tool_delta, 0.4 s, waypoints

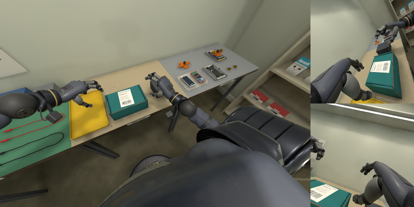R -27 401 381, -73 47 50, -19 -84 51, 70, tips 15 4 124, 24 89 125, 6 89 125, -10 40 66, -22 39 60. L -282 384 294, 18 93 32, -47 37 -80, 70, tips 15 -4 125, 24 -89 126, 6 -89 125, -10 -40 66, -21 -39 60. Base. Camera 568, 0 83 56, 100 0 0

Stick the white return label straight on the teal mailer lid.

done
